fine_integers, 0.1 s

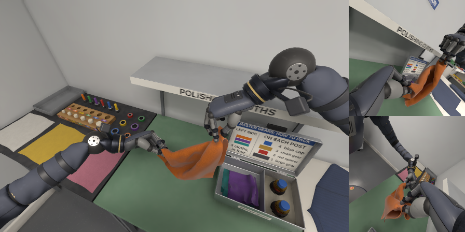R 403 -117 396, -7 3 -100, 15 99 1, 0, tips 14 39 125, 25 48 125, 6 50 126, -11 43 56, -22 42 51. L 425 33 280, -47 -81 -35, -86 50 -1, 0, tips 14 -42 126, 24 -49 125, 7 -49 126, -10 -43 56, -22 -41 51. Head 0 43. Camera 133 0 722, 73 0 -68, 0 -100 0
40310,-11689,39635,-2321,-30583,-305,0,1435,3868,12500,2499,4790,12499,586,4960,12637,-1052,4274,5552,-2216,4162,5077,42503,3328,28000,9885,-17286,6992,0,1438,-4217,12564,2396,-4899,12519,659,-4913,12623,-975,-4269,5589,-2178,-4147,5103,1,7498

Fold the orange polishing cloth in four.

40245,-12375,38607,-3620,-30114,-302,0,1834,6957,11083,1878,3379,11826,468,3382,11714,-1075,4300,5521,-2165,4134,5101,42311,4339,29350,10185,-18349,6372,55,1830,-7625,11001,1911,-3465,11821,433,-3332,11680,-1066,-4258,5597,-2118,-4084,5168,-1,7497
